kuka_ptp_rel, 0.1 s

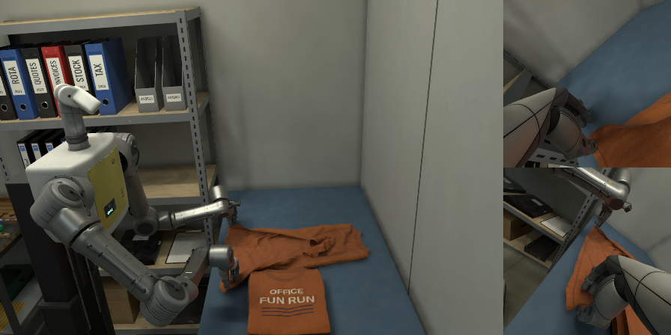R joints 46 21 -84 97 46 -42 2, 453 119 37, 0 0 -100, 5 100 0, 30, tips 15 28 134, 25 74 135, 6 74 135, -11 74 131. L joints -4 12 15 98 -22 -84 70, 405 572 38, 0 0 -100, -10 -100 0, 30, tips 15 -28 134, 25 -74 136, 6 -74 135, -11 -75 131. Torso joints 862. Base. Camera 736 -1157 1077, -11 91 -40, 99 9 -7

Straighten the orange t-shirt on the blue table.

R: PTP_REL {A1 -0.31, A2 -0.35, A3 -0.25, A4 -0.97, A5 -0.02, A6 0.63, A7 -0.46}
R: GRIP(30.6)
L: PTP_REL {A1 -0.03, A2 -0.16, A3 -0.09, A4 -0.97, A5 -0.23, A6 0.94, A7 0.47}
L: GRIP(30.2)
